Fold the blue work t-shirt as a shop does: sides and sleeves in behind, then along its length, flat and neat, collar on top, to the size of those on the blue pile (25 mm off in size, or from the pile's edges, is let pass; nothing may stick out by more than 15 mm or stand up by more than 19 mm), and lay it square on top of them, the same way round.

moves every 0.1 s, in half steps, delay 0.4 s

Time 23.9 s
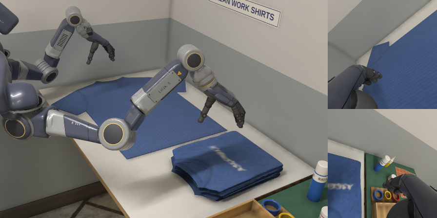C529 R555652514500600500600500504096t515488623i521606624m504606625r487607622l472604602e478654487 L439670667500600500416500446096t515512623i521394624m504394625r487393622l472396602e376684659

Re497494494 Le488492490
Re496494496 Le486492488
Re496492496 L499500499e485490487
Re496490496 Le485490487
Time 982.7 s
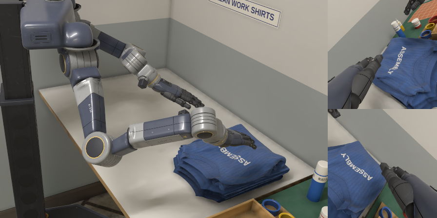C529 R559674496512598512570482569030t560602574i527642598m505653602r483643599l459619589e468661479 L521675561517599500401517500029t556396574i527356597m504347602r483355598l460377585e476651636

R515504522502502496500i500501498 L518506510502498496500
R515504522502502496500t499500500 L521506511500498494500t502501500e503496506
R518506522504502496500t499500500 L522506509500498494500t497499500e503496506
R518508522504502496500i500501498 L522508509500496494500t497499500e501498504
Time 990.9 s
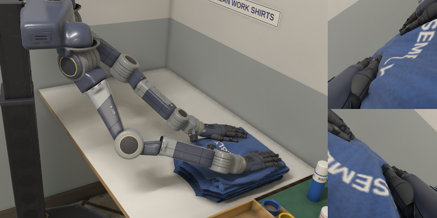C529 R598720538538589524576455547031t555604574i527645596m505654602r483645597l460623585e484675510 L575721577545589508412545486029t555396574i527356597m504347602r483355597l460377585e471655613

Rt497501500i499493511
Rt497501500i499495507m500499500
Rt497501500r500499501
Li499501500
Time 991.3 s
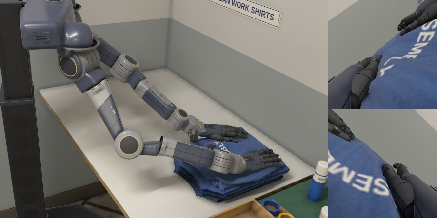C529 R598721538538589524576455547033t555604574i528649588m504654602r482645597l460623585e484675510 L575721577545589508412545486029t556396574i527356597m504347602r482355597l460377585e471655613

hold
Rt499500501i500500501l499500500
hold
L496500501499500501500i500500501r500501501
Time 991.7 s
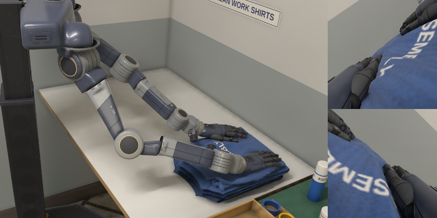C529 R598720538538589524576455547028t552605574i527643596m504653602r482645597l460623585e484675510 L575721577545589508412545486029t556396574i527356597m504347602r482355597l460377585e471655613

hold
R496504501499500501500 L496502504500500503500i501500500
R496506501497500503500l501500500 L494504503
R497506500498500504500 L494506503500502503500
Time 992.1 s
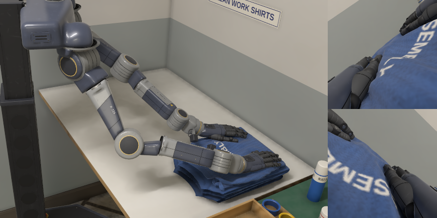C529 R598720538538589524576455547028t552605574i527644596m504653602r482645597l460623585e484675510 L575721577545589507412545486029t556396574i526357596m504347602r482355597l460377585e471655613

R497506500498500504500m500500501 L494506503
Ri501499501 Li500500501r501500500
Rm500500501l500500501 L496504504
Ri501499502 Lt500501501
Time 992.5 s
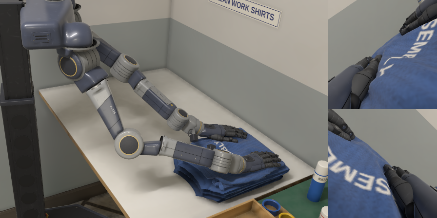C529 R598721538538590523576456548028t552605574i526644596m504653601r482645597l460623585e484675510 L574721577544590507412544486029t556396574i527357596m504346602r482356598l460377585e471655613

Rm500499501 Li500501502m500501501
Lt499500501
Ri500499501 Lr500500501
Ri501500500m500499501 Lt498500500i500501500
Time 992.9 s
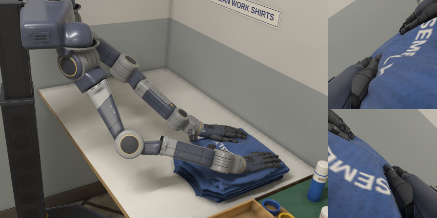C529 R598721538537590523576457548029t552605574i527644596m504654601r482645597l460624584e485675510 L574721577543590507411544486030t556396574i527356596m505346601r483355597l460377585e471656614

Li500500499m500501502r499501501
Ri500499501l500499500 Li500501500
Ri500499500 Lt499500501i500501502
Rl500500499 Lt499500501i500502502
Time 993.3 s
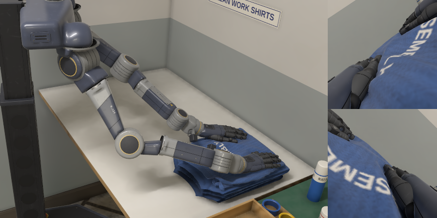C529 R598721538537590523576457548028t552605574i527644597m504653602r482645597l460623585e485675510 L574721577543590507411544486029t555396575i527356597m505346601r483354597l460377585e471656614

Ri500498501r501500500 Li500502502m499501501
Rt499499501 Lt498499500i500502502
hold
Lm500501501
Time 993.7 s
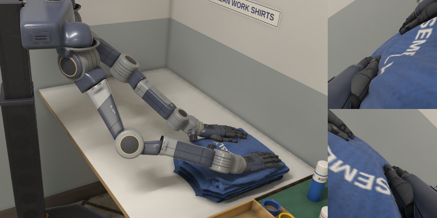C529 R598721538537590523576457548028t552605574i527644596m504653602r482645597l460622585e485675510 L574722577543590507411544486029t553396574i527356596m505346602r482355597l460377585e471656614

Rt498500501i500499502r499500501 Lt499500501m500502501
Rt498501501l501500501 L496500504
R497496503m501500500 L496496504r500501501
R497490503t499500500 L496490504
R497484500t500499500l500499501 L497484503m500500501
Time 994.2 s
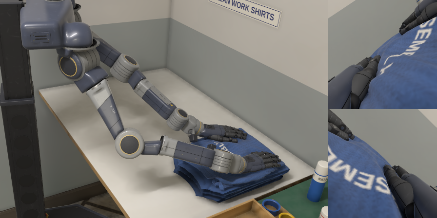C529 R598721538537590523576457548028t551604574i527643597m504653602r483645597l460623584e485675510 L574722577543590507411544486028t552395574i527357597m504346602r482355597l460377585e471656614

R497480500t501499500i500501500 L497478503
R499476501t501500500i500501499m499500500r500500499 L497474503t500501500i500500499m500499500r500499499
R497472500t501501500 L497474503t503501500i500499499m500499499
R497470500t502500500r500500499e502492487 L497474503t504501499e509490516
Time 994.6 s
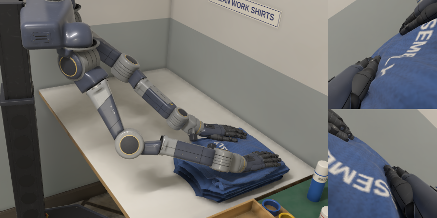C529 R598720538536590523576457548027t551605575i527642598m505653602r482645598l461623585e485675510 L574721577543590507411544486027t551395575i527357598m504348602r482356598l460377585e471656616

R497472500500498500500t504499500r500499500e503490486 L496472501e509490516
R496470498r500499500e503490489 L494470500t502500500e507492516
R496468498500496500500r500503496 L494470500
R496466498 L494468500
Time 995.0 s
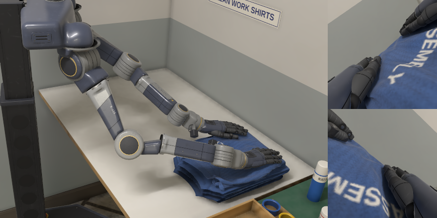C529 R598716538536590523577457548028t552605575i527643598m504653602r482643600l461623586e484675508 L574716577543590507411543486028t551395575i527358597m504347602r482355597l460377585e472656621

R493468496500498500500t501500500 L493468501500502500500
R493468496500496500500 L492470500
R493468496499496501500t501500500 L492470500500502500500
R493468496497494503500t499500500 L492470500500504503500
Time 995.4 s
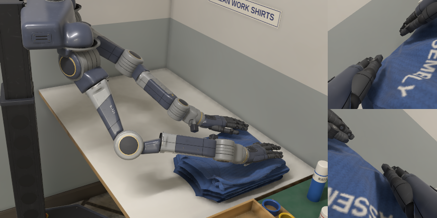C529 R598710537536590524576457549029t556604575i527643597m504653602r483640604l461623585e484673505 L574710577543590507411543486029t556396574i527357597m504346602r482355597l460377585e474654625

R492468494497492503500 L492472500500504503500
R490468493497492503500 L489472500500504503500
R490468493497490503500 L487472498500506506500
R489468491497490503500 L487472498500506506500
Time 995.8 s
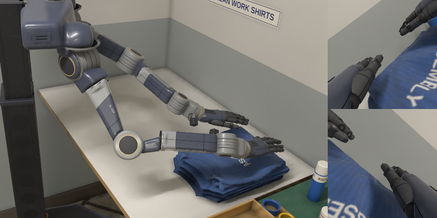C529 R597703536535591524575458551030t557603575i527643597m504653602r483642602l461623585e485672503 L573704577543590506411543487029t556396575i527357597m504346602r482355597l460377585e475653629

R488468490497492503500t500501500 L487472498500504506500
R488468490497492503500 L486472497500504506500
R486468488496490504500 L483472497500506506500e507486513
R486468488496490504500t500500499 L483474497
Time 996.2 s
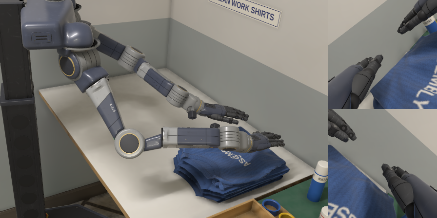C529 R596697534531592524572461557030t556603575i527643597m504653602r483642602l461623585e486669500 L571698576540591505409540491029t555396575i527357597m504346602r482355597l460377585e476652633

R485470490497492503500t501500500 L483474497498504504500
R483470488497492503500t499500500e506478483 L482476495500506506500
R483472485497492503500t499500500 L480476497500504506500
R483472485497490503500t499500500 L479478495500504506500
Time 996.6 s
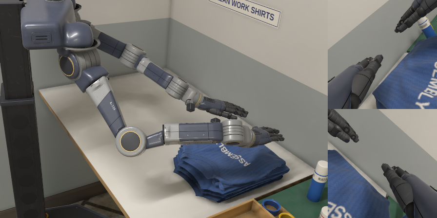C529 R593690532527593523569464563029t556604574i527643597m504653602r483642602l461623585e488665497 L568692575536593503407537494029t556396575i527357597m504346602r482355597l460377585e477650636

R482474487498490504500 L479478495501506504500
R482474484497492503500 L480478497500504503500
R481474485497494503500 L479480495498504504500
R482474487497492503500 L479482495498504504500
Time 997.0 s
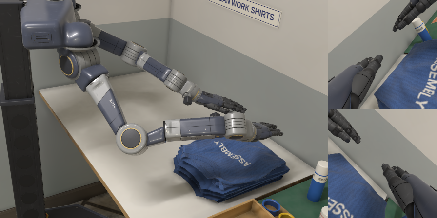C529 R591685529524594523565467568029t555604574i527643597m504653602r483642602l461623585e488661494 L565687574533594502406533497029t555396575i527357597m504346602r482355597l460377585e477649638

R482478487497492503500 L479482495501504504500
R482480484497494503500 L479484495501504504500
R482480484497494503500 L479486495500504503500
R482480487497494503500 L480488497498504504500
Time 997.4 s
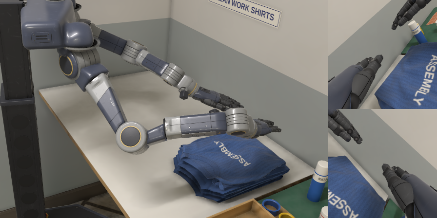C529 R587679525520595522562470573029t555604574i527643597m504653602r483642602l461623585e489658491 L560683572530595500405530500029t555396575i527357597m504346602r482355597l460377585e477648640

R483482488497494503500 L480488497
R485484490499494501500 L482488498500502503500
R485486490500494503500 L482490495500504503500e504490502
R485488490500496503500 L483490497500502503500
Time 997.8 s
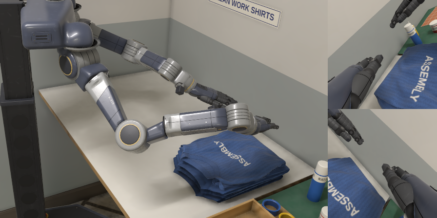C529 R584675521517596521558473577029t555604574i527643597m504653602r483642602l461623585e489655489 L556680571528596500404528503029t555396575i527357597m504346602r482355597l460377585e477647641

R486488491499496501500 L486492497500502503500
hold
L496498501
hold
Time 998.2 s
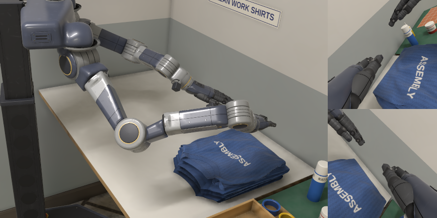C529 R581672519514597521555475580029t555604574i527643597m504653602r483642602l461623585e489653487 L553678570525597498403525505029t555396575i527357597m504346602r482355597l460377585e478646642

hold
hold
R505498506499504501500
R514498512499510501500
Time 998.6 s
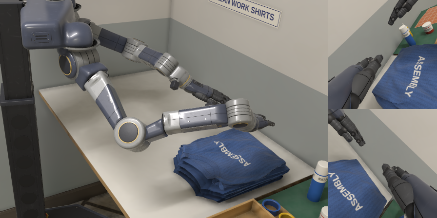C529 R579671517513597521554475581029t555604574i527643597m504653602r483642602l461623585e489652487 L551677569524597498403524506029t555396575i527357597m504346602r482355597l460377585e478646642

R518500516499512501500
R521502519497514503500
R525500521497514503500e514488506
R526500522497516503500
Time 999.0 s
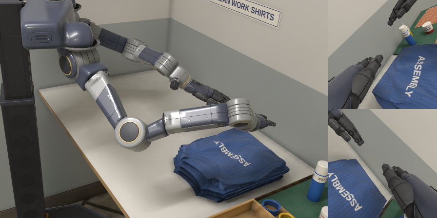C529 R580671518513597520556476580029t555604574i527643597m504653602r483642601l461623585e489652487 L551677569524597498403524506029t555396575i527357597m504346602r482355597l460377585e478646642

R526500522497518503500
R529500525497518503500
R532500525497520503500
R533502526497520503500
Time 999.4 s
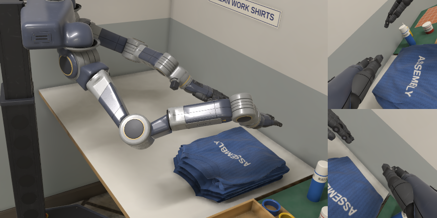C529 R586671522513598517564479574029t555604574i527643597m504653602r483642601l461623585e491651488 L551677569524597498403524506029t555396575i527357597m504346602r482355597l460377585e478646642

R533502526497520503500
R533500526497520503500
R535500528497520503500
R535500528496520504500
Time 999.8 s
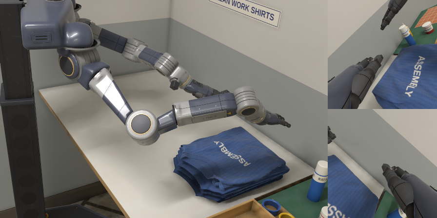C529 R593672527512598513575482564029t555604574i527643597m504653602r483642601l461623585e495649491 L551677569524597498403524506029t555396575i527357597m504346602r482355597l460377585e478646642

R533500526496520504500
R533500526497520503500
R532500525497520503500
R530500524497520503500
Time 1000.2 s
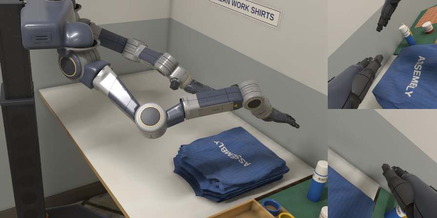C529 R601673532510599509584486552029t555604574i527643597m504653602r483642601l461623585e501646497 L551677569524597498403524506029t555396575i527357597m504346602r482355597l460377585e478646642

R529500522497518503500
R526502522497516503500
R523500522496516501500
R521500519496514501500
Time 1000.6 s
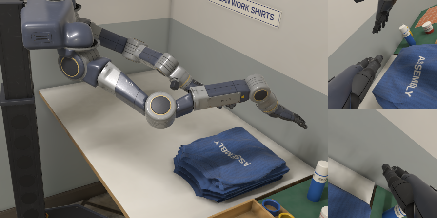C529 R609674538508600505592491539029t555604574i527643597m504653602r483642601l461623585e507641504 L551677569524597498403524506029t555396575i527357597m504346602r482355597l460377585e478646642

R519498518499512501500r500499500
R515498513499510501500r500503496
R505498509
R498498504499502499500
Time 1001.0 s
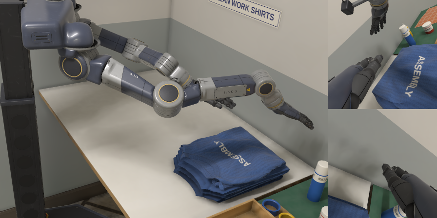C529 R615674542506600502596494527029t555604574i527643597m504653602r483642601l461623585e512636513 L551677569524597498403524506029t555396575i527357597m504346602r482355597l460377585e478646642

hold
hold
hold
hold
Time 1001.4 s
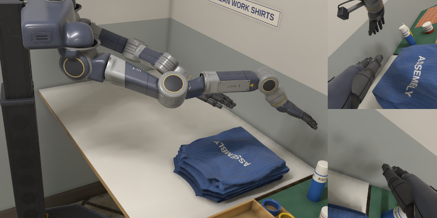C529 R619675544505600501598495522029t555604574i527643597m504653602r483642602l461623585e515631521 L551677569524597498403524506029t555396575i527357597m504346602r482355597l460377585e478646642

hold
R493498501
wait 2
R494496503
hold
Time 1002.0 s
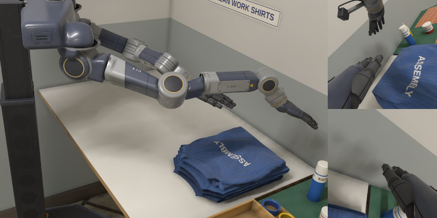C529 R619675544505600501598495521029t555604574i527643597m504653602r483642601l461623585e515632520 L551677569524597498403524506029t555396575i527357597m504346602r482355597l460377585e478646642

R492498500
R487502498501498499500 L497502500501498499500
R483504494e491512478 L497504500
R479504492502498496500e490516469 L499506501499498499500
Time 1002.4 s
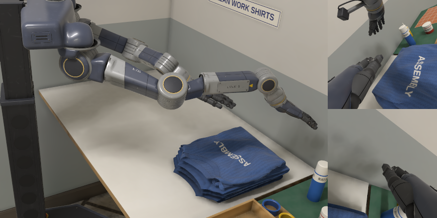C529 R618675544505600501598495521029t555604574i527643597m504653602r483642601l461623585e514632520 L551677569524597498403524506029t555396575i527357597m504346602r482355597l460377585e478646642

R478504494502496496500 L500508503499498499500
R478506494502496496500 L500508503500498497500
R478508494500496497500r500499500 L499508501500496497500
R478510494500496497500r499503496 L499510501
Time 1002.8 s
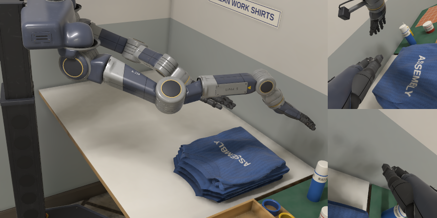C529 R616676543506600502597494522029t555604574i527643597m504653602r483642601l461623585e513634516 L551678569525597499403525506029t555396575i527357597m504346602r482355597l460377585e478646642

R478510491502496496500 L500512500500496497500
R476512489502496496500 L501510501
R475512491502496496500 L499510501500498497500
R475512494502496496500 L500512503500496497500
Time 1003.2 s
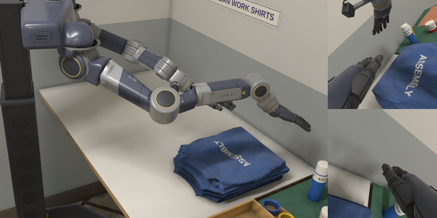C529 R612677541509600502596491525029t555604574i527643597m504653602r483640603l461623585e509639509 L552680569526597499403526503029t555396575i527357597m504346602r482355597l460377585e477647641

R475514494502496496500r500503496 L501514501500496497500
R475514491502494496500 L501516501500496497500
R476516489503494494500 L500516500500496497500
R478516491503496494500 L499516501500496497500
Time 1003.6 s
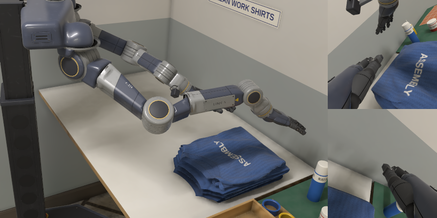C529 R608680539512599504595487528029t555604574i527643597m504653602r482642601l461623585e505645503 L552683569528596500404528501029t555396575i527357597m504346602r482355597l460377585e477649641

R476516492500496494500 L500516503500496497500
R476518492500494494500e476518484 L501518501500496497500
R478520494503494494500 L501518501500496497500
R478520491503494494500 L501520501500496497500
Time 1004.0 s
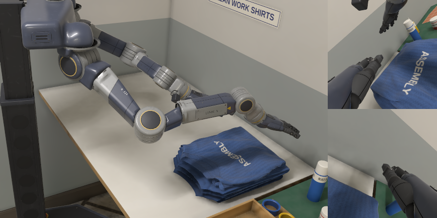C529 R603684537516598506593483531029t555604574i527643597m504653602r483642601l461623585e499651499 L553687569529596501404529498029t555396575i527357597m504346602r482355597l460377585e476650639

R479520492502494496500 L501520501499496496500
R479520492502496496500 L501520501499496496500
R482520492502496493500 L503520503499496499500
R480522491502494493500 L501520501500496500500e500500489
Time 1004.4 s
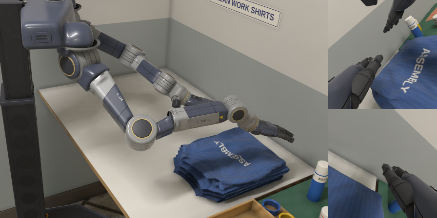C529 R599689535520598508591478535029t555604574i527643597m504653602r483642601l461623585e494656495 L554691570531595502405531495029t555396575i527357597m504346602r482355597l460377585e476652638

R479526492502494496500 L501522501500496497500e502498487
R479526492502496496500 L503522500500496497500e499502487
R480524494503496494500 L504524502500496497500
R482526492503496494500 L504524502500496497500
